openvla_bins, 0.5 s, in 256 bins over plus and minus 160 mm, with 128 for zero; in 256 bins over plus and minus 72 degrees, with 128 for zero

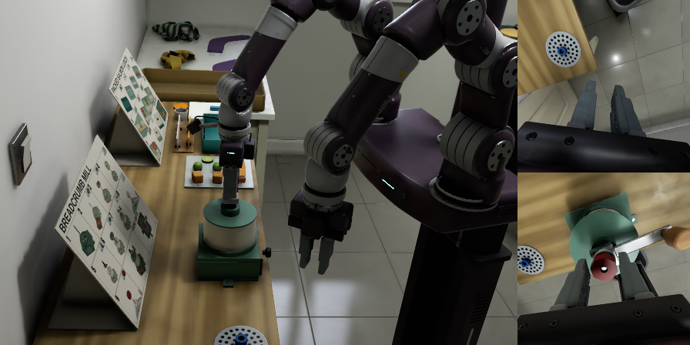R -61 31 1293, -6 87 48, 6 -48 88, 41. L 96 154 1011, -6 87 49, 90 26 -35, 23. Base. Camera 869, 7 -87 -48

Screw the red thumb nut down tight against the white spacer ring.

128 128 128 129 121 124 110 128 128 128 128 128 128 63 128 128 128
